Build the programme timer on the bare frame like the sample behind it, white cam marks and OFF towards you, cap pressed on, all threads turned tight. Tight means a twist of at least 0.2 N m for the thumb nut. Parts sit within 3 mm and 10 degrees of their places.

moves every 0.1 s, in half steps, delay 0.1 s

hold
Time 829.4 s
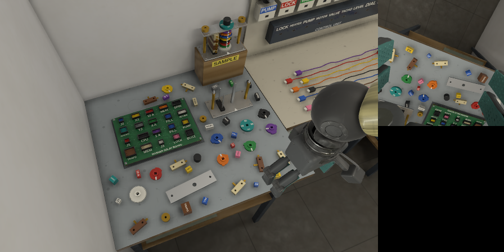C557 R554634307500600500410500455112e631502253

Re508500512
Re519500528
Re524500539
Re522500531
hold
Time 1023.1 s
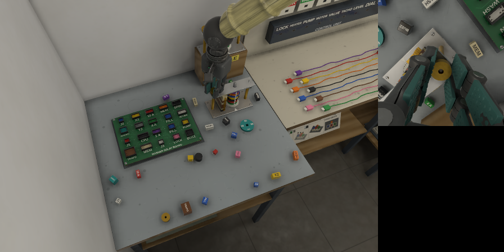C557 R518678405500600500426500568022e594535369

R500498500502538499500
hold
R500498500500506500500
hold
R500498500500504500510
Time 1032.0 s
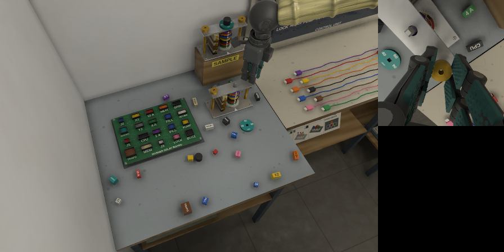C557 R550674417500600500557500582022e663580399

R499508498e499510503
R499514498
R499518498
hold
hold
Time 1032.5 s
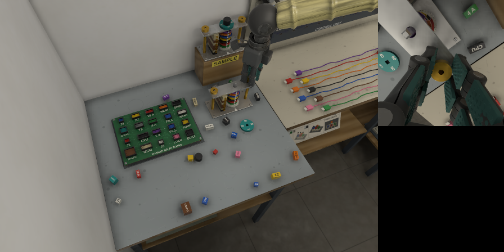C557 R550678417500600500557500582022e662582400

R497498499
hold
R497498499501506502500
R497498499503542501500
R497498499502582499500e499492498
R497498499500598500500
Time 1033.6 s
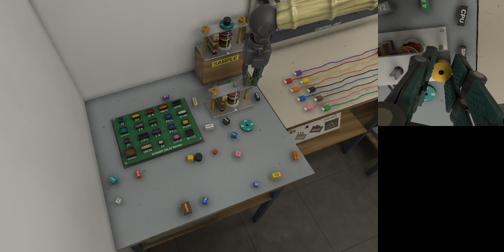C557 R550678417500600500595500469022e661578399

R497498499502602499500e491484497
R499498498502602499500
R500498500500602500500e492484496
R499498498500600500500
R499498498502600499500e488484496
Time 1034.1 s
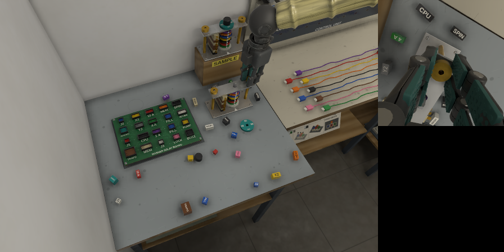C557 R550678417499600500536500407022e659573398

R499498498501602497500
R499496498500602500500e489482495
R499496498502600499500
R499496498502600499500e487480495
R499496498500602500500
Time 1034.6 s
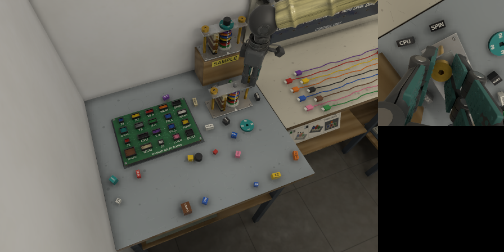C557 R550678417500600500436500423022e656568396

R499496498500602500500e485476493
R499496498502600499500
R499496498502600499500e482474491
R499496498500602500500
R499496498500600500500e478470489
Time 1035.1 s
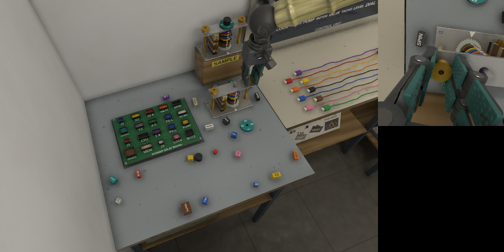C557 R550678417499600500400499499022e652561394

R499496498501594497500e478472489
R499496498502558499500
R497496499500520500500
hold
hold
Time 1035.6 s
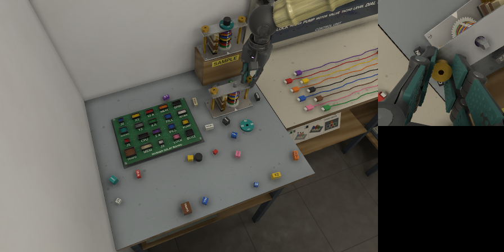C557 R550678417500600500414500552022e649557392

R497496499500456500510
R497496499500412500509e520526511
R499496498500396500500
R501500497500396500500e521532512
R499500498500396500500
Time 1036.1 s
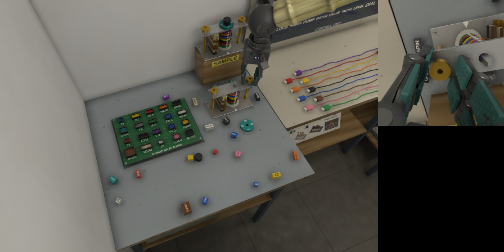C557 R550677417500600501402500482031e653563395

R500502500500398500500e517530510
R499500498499400498500
R501500497498398501500e515526507
R499498498498396501500e517526507
R500498500500396500500
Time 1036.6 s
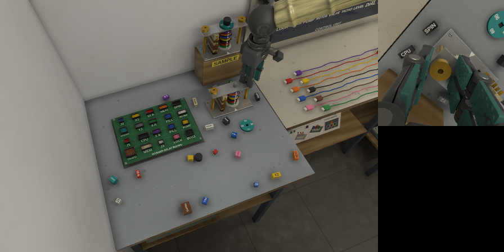C557 R550678417500600500460500408031e657570397

R500500500500398500500e509520506
R499500498500398500500
R499498498500398500500e511520505
R501500497500398500500
R500500500500398500500e508518504
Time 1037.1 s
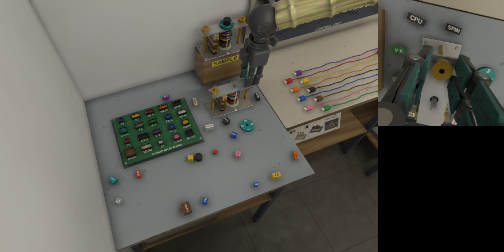C557 R550678417500600500546500411031e659575398

R499498498498396501500
R499500498498396501500e505516504
R500500500500398500500
R500498500500398500500e509516503
R499498498500398500500
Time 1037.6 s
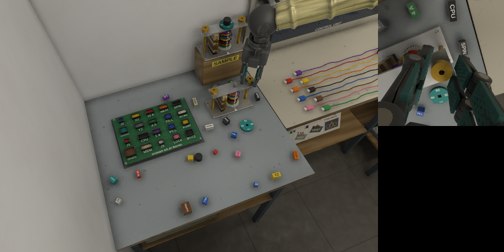C557 R550677417500600500600500498031e661579399

R501500497500396500500e507514503
R499498498498412501484
R499500498500486500500
R499500498500562500500e499494498
R499500498500596500500
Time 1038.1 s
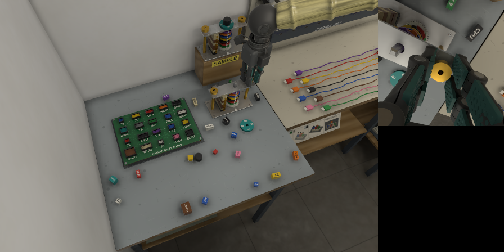C557 R550678417500600500595500532022e662580399

R499498498500604500500e496488498
R499498498502604499500
R499498498502602499490e493488497
R499498498502602499500
R499498498500604500500e493488497
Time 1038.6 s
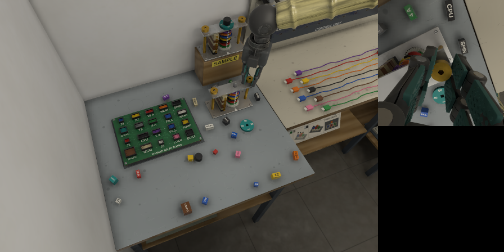C557 R550678417500600500585500447022e660576399

R499498498500604500500
R499498498502602499500e491484497
R497498499502602499500
R497498499500602500500e489482495
R499498498500602500500
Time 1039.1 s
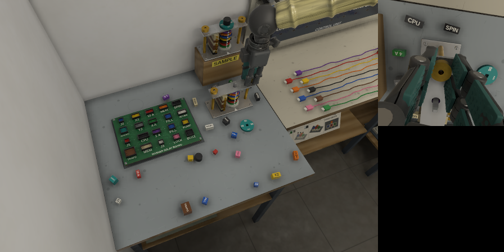C557 R550678417500600500492500400022e658572397

R499498498502604499500e489482495
R499498498502604499500
R497498499500602500500e488478494
R497498499500602500500
R497498499502604499500e484474491
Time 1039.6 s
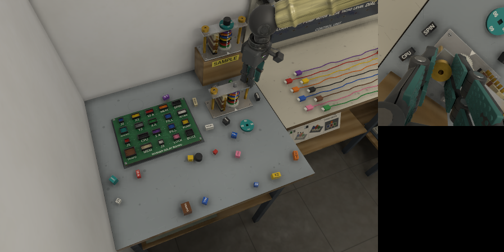C557 R550678417500600500413500451022e655566396

R499498498502604499500
R499498498500602500500e482474491
R497498499502602499500e482474491
R497498499502596499500
R497498499500560500500
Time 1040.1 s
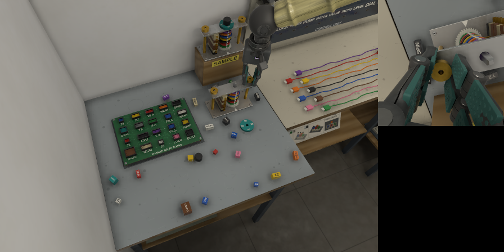C557 R550678417500600500410500544022e650558393

R497498499500520500500
hold
hold
R499498498500456500510e512516506
R497498499500412500509e521530512
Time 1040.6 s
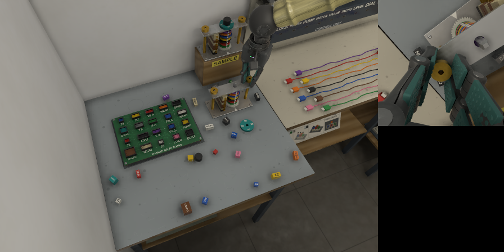C557 R550678417500600500408499540028e650558393

R500500500499398498500
R500500500500396500500e520530511
R499500498500396500500
R501500497500398500500e518528509
R501498497500398500500
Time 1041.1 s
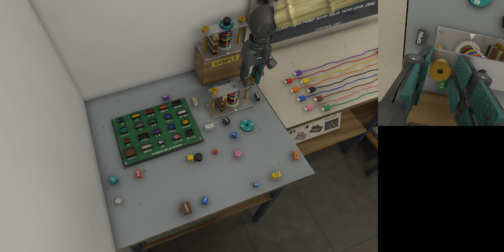C557 R550678417500600500411500454031e655566396

R500500500498398501500e515526507
R499498498498398501500
R500500500500396500500e512522506
R499498498500396500500
R499500498500398500500e509520506
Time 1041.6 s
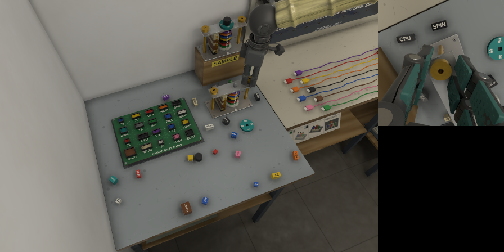C557 R550678417500600500489500401031e658572398

R499500498500398500500
R502500499500396500500e511520505
R500498500500396500500
R499500498500398500500e509516503
R499500498500398500500
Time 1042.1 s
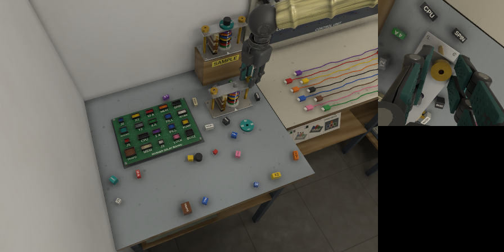C557 R550678417500600500583500444031e660577399

R500500500498398501500e507514503
R499498498498398501500e509516503
R499500498500398500500
R499498498500398500500e504510502
R499498498500412500485
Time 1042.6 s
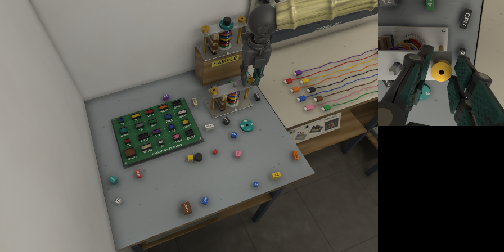C557 R550678417500600500596500528031e661580400

R502500499500484500500e503506501
R500500500500562500500
R499498498500598500500e496490498
R499498498502604499500
R499498498502604499500e496488498
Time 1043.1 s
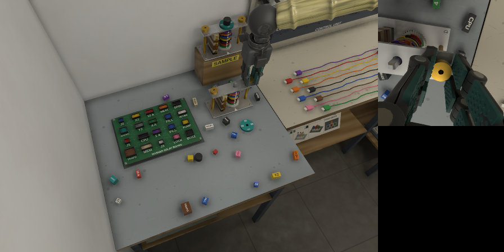C557 R550678417500600500600500503022e661579399

R499498498500604500490
R499498498500604500500
R499498498502604499500e491484497
R499498498502602499500
R499498498500602500500e491486497
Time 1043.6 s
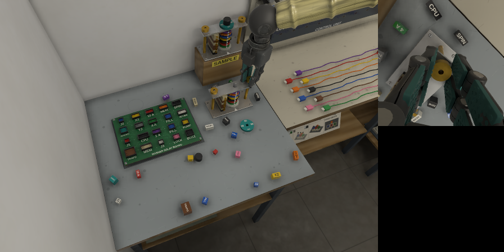C557 R550678417500600500557500418022e659575398

R499498498502602499500
R499498498502602499500e492484496
R497498499500604500500
R499498498500604500500e489482495
R499498498502604499500
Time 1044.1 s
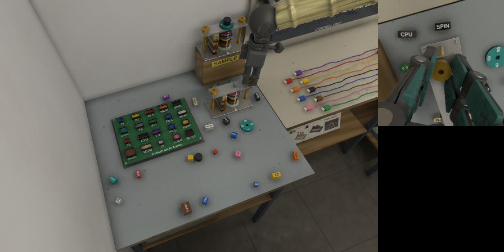C557 R550678417500600500463500407022e657570397

R499498498502602499500e488480494
R497498499502602499500
R497498499502602499500e485476493
R497498499502604499500
R499498498502604499500e482472491
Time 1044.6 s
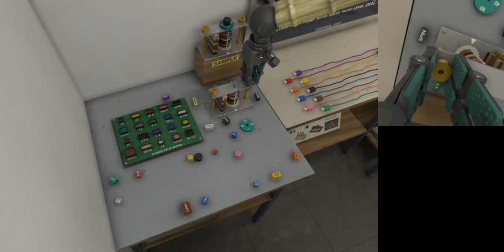C557 R550678417499600500402499479022e653563395

R499498498502602499500
R497498499499596498500e478470489
R497498499499560498500
hold
hold
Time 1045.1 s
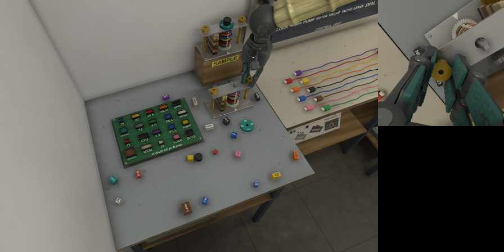C557 R550678417500600500414500552022e650558393

hold
R499498498500456500510e509516506
R499498498500412500509e520528511
R499498498500396500500e518532512
R500500500500396500500
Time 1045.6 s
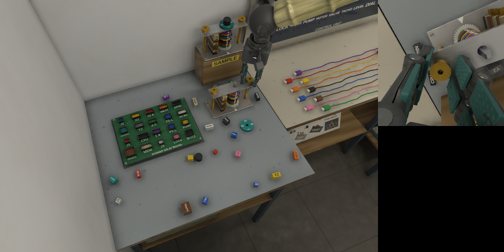C557 R550677417500600500400500502031e653562395

R500500500500398500500e517528510
R499498498500398500500
R499500498500398500500e513526508
R499500498500396500500
R500500500500396500500e515524507
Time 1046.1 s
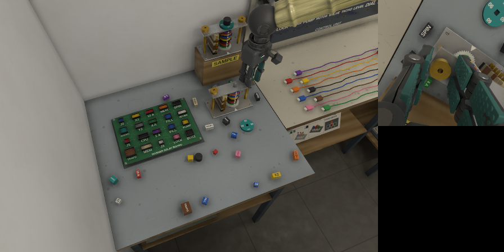C557 R550678417500600500435500424031e656569397

R500500500500398500500
R502500499500398500500e511520505
R499498498500396500500
R499500498500398500500e511520505
R499498498500398500500
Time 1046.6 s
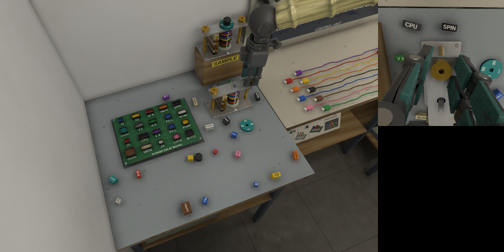C557 R550678417500600500528500404031e659575398

R501500497498398501500e508518504
R499498498498398501500
R500500500500398500500e505516504
R499498498500398500500
R499500498500396500500e507514503
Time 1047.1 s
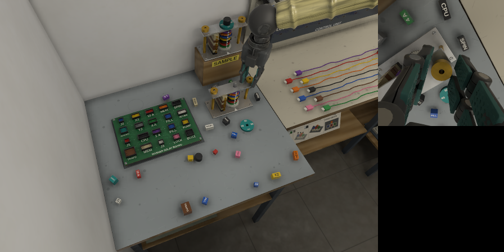C557 R550678417500600500595500469031e661578399

R499500498500396500500
R500500500500398500500e507514503
R500498500500412500485
R501498497500484500500
R499498498500562500500e497496499
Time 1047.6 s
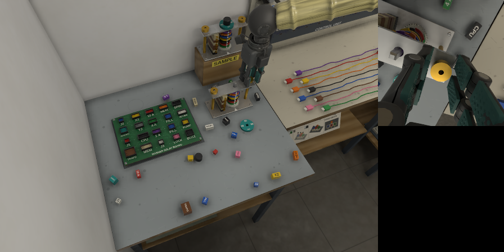C557 R550678417500600500586500552025e662581400

R499498498500598500500
R499498498500604500500e496490498
R499498498502604499500
R499498498502602499490e493486497
R499498498502602499500
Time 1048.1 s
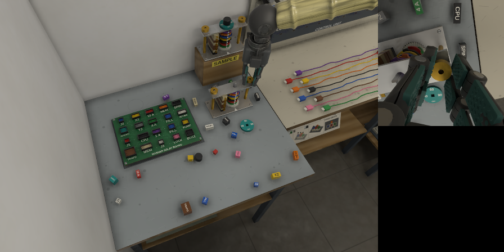C557 R550678417500600500593500464022e661578399

R499498498500604500500e493486497
R499498498500604500500
R499498498502602499500e495486496
R499498498502602499500
R499498498500602500500e489482495
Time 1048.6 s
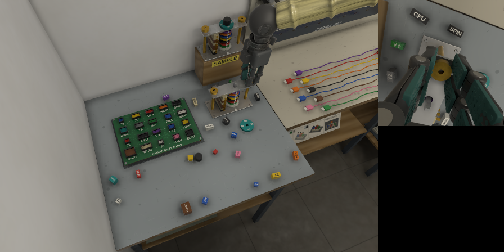C557 R550678417500600500512500401022e659573398

R497498499500604500500e489482495
R499498498502602499500
R499498498502602499500e489480495
R499498498502604499500
R499498498502604499500e485478493
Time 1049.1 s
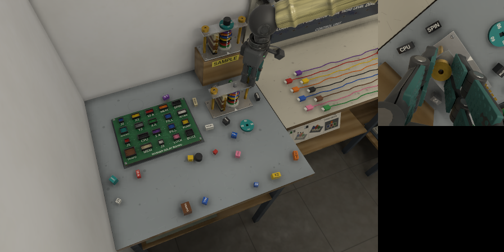C557 R550678417500600500430500428022e656568396

R497498499502602499500
R497498499502602499500e483474493
R497498499502602499500
R499498498502602499500e480470489
R499498498502596499500
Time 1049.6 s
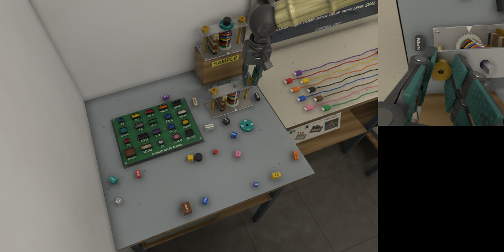C557 R550678417499600500404499527022e652561394

R499498498500560500500
R497498499499520498500
hold
R497498499500500500500
hold
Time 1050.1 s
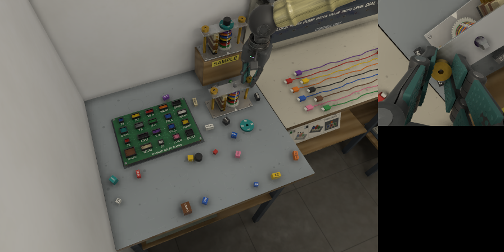C557 R550678417500600500415500552022e650558393

hold
R499498498500456500510e512518506
R499498498500412500509
R500498500500396500500e521532512
R500498500500396500500
R500500500500398500500e517530510
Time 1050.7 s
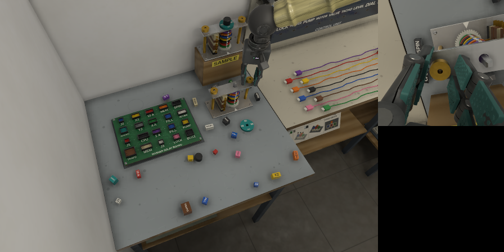C557 R550678417500600500402500482031e654564395

R499500498500398500500
R499500498498396501500e515526507
R499500498500398500500
R500500500500398500500e512522506
R499498498500398500500
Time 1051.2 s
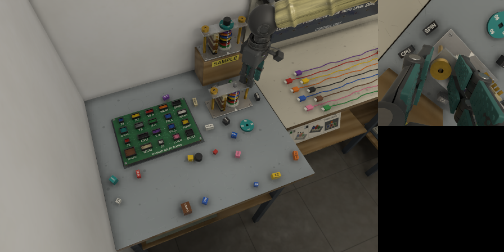C557 R550678417500600500460500408031e657571397

R501500497500396500500e513520505
R499498498500396500500
R500500500500398500500e511520505
R499498498498398501500
R501500497498398501500e508518504
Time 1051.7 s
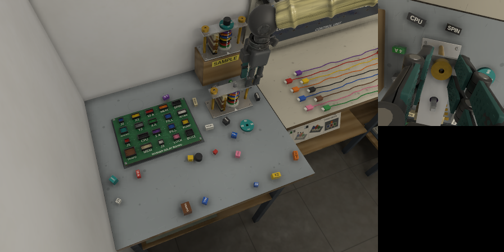C557 R550678417500600500554500416031e660576398

R499500498500398500500
R500500500500396500500e505516504
R500498500500398500500
R500500500500398500500e507516503
R499500498500398500500
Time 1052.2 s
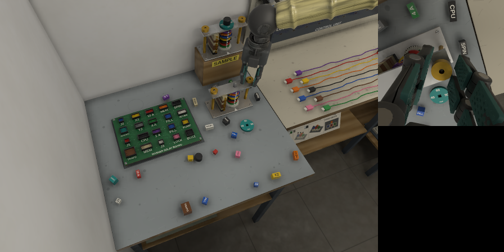C557 R550678417500600500600500498031e661580399

R499500498500398500500
R499498498498410501484e507512503
R499498498500484500500
R500500500500562500500e497496499
R499500498500596500500
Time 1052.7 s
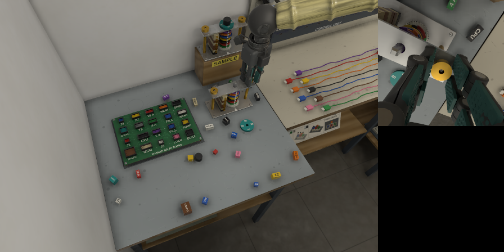C557 R550678417500600500592500540022e662581400

R499500498502604499500e496488498
R499500498502604499500
R499500498500602500490e493488497
R499500498500602500500
R499500498502604499500e493486497
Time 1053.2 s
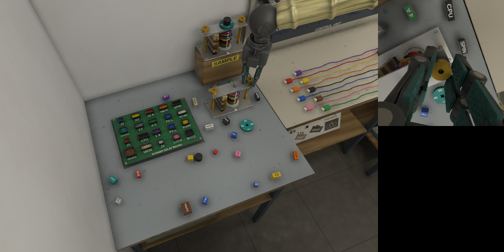C557 R550678417500600500579500439022e660577399

R499500498502604499500
R499498498500602500500e495486496
R499498498500602500500
R497498499500602500500e492484496
R497498499502602499500
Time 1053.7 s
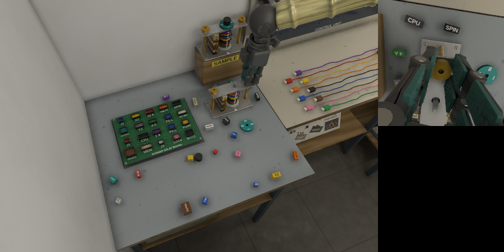C557 R550678417500600500493500400022e658573398

R497498499502604499500e489482495
R497498499500604500500
R499498498500604500500e489480495
R499498498502602499500
R497498499502602499500e485476493
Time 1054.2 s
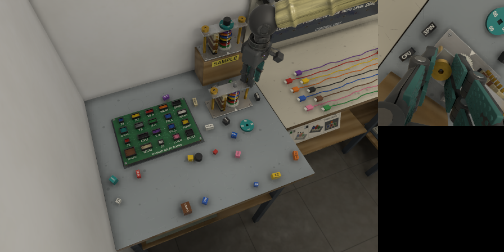C557 R550678417500600500413500451022e655567396

R497498499502602499500
R497498499502602499500e482474491
R497498499502604499500
R497498499502596499500e479474490
R497498499502558499500
